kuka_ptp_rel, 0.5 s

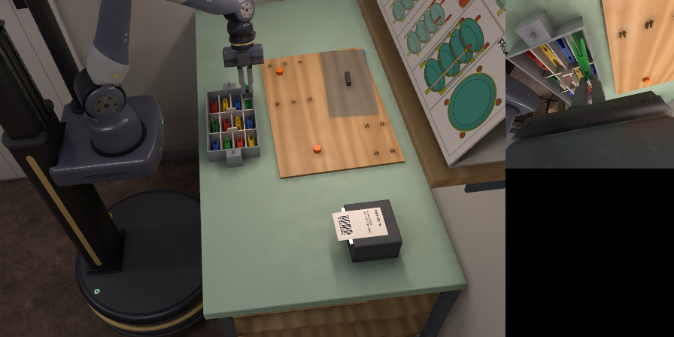R joints -23 33 95 -24 65 127, 445 75 938, -1 -41 -91, 100 -2 0, 10. Torso joints 494. Base. Camera 458 -1029 1922, -1 63 -77, 99 -8 -8

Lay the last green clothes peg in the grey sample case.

PTP_REL {A1 -0.48, A2 0.07, A3 0.59, A4 -0.29, A5 -0.16, A6 0.74}
GRIP(8.3)
